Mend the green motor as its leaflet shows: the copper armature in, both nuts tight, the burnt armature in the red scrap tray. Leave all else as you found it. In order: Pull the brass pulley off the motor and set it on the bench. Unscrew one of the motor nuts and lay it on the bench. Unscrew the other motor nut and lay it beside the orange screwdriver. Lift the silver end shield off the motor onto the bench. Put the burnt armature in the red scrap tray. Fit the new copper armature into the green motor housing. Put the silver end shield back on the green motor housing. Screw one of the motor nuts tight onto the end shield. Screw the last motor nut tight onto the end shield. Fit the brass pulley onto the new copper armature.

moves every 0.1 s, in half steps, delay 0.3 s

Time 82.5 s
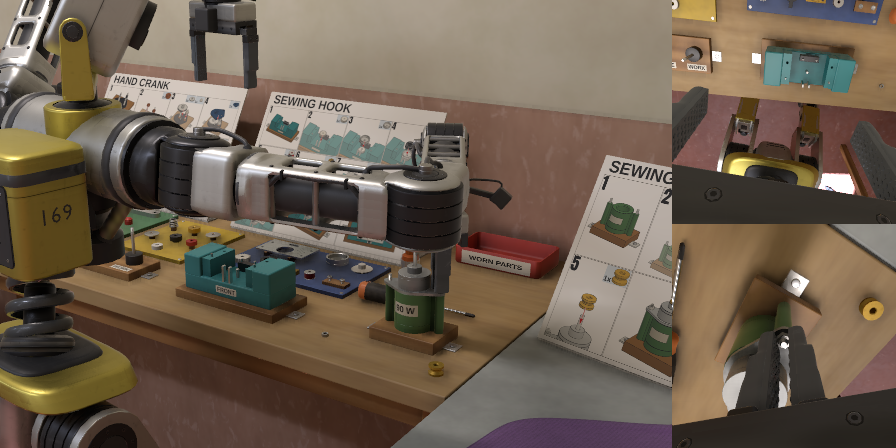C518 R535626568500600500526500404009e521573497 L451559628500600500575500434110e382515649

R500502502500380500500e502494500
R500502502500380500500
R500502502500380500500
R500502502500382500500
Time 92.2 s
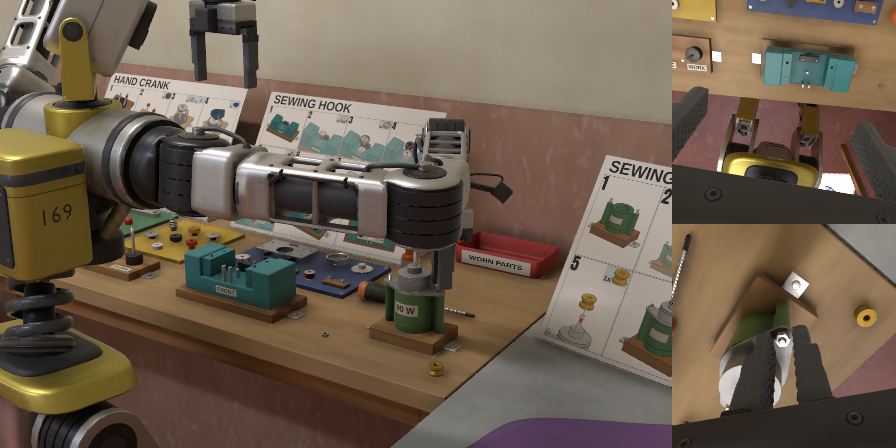C518 R535624568500600500514500401015e521572497 L451559628500600500575500434110e382515649

R498502502500616500500
R498506502500582500500
R498508500500546500500e500496498
R500506500e500494498
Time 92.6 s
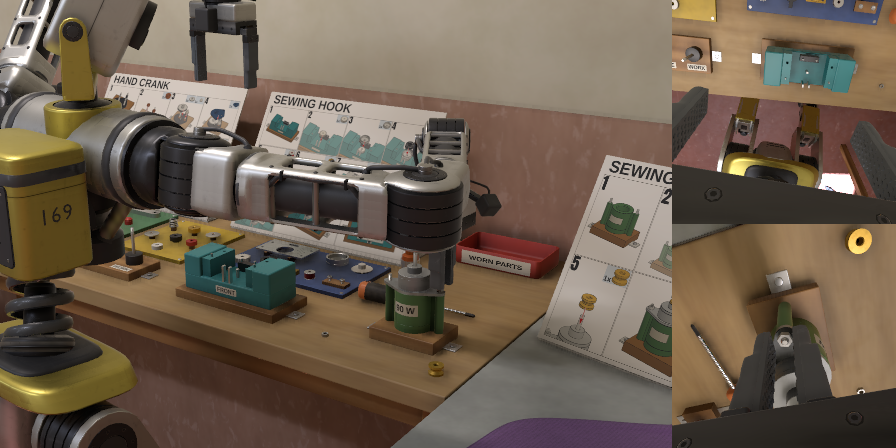C518 R535624568500600500432500427015e521573497 L451559628500600500575500434110e382515649

R500504500502504500485
hold
R500502500500500500500
hold
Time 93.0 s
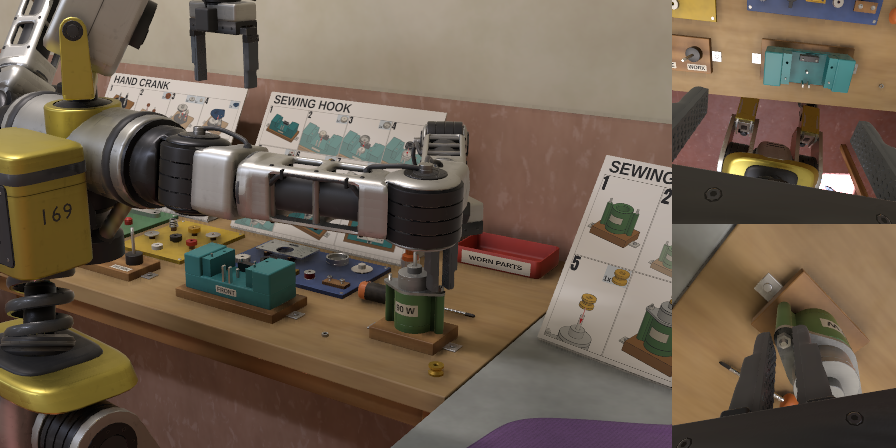C518 R535625568500600500408500460015e521572497 L451559628500600500575500434110e382515649

hold
hold
R500502500500452500500
R500500500500404500500
R500500500500382500500
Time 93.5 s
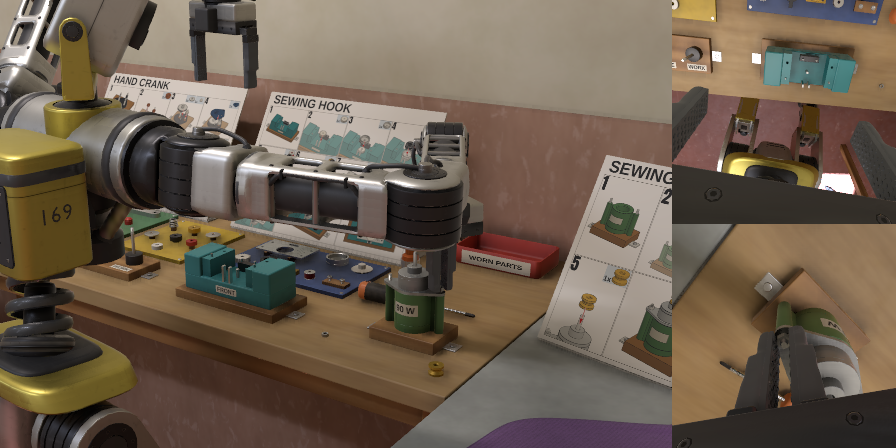C518 R535626568500600500408500460010e521572497 L451559628500600500575500434110e382515649

R500500500500380500500
R500500500500380500500
R500500500500382498500
R500500500500382498500
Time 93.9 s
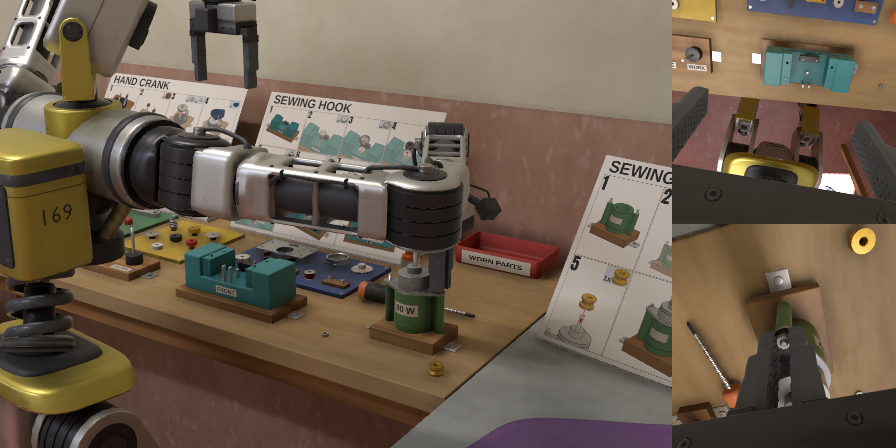C518 R535626568500600500452500412010e521573497 L451559628500600500575500434110e382515649

R500500500500382500500e502494500
R500500500500380500500
R500500500500380500500
R500500500500382500500
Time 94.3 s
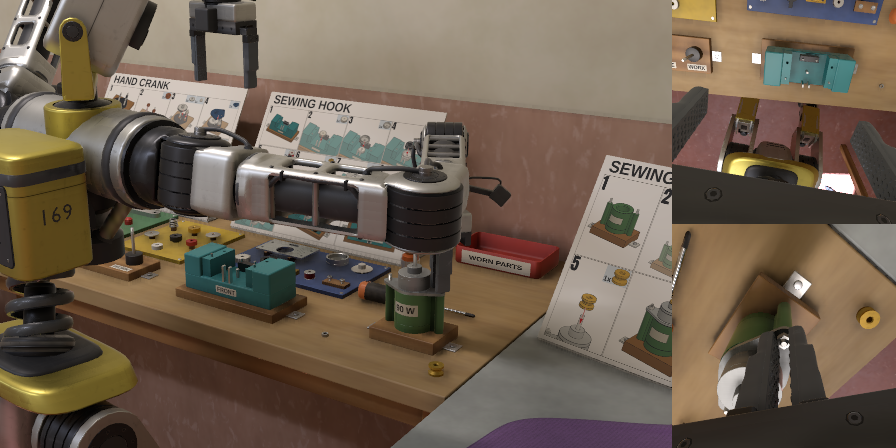C518 R535626568500600500537500407010e521573497 L451559628500600500575500434110e382515649

R500500500500382500500
R500500500500380500500
R500500500500380500500
R500500500500382500500
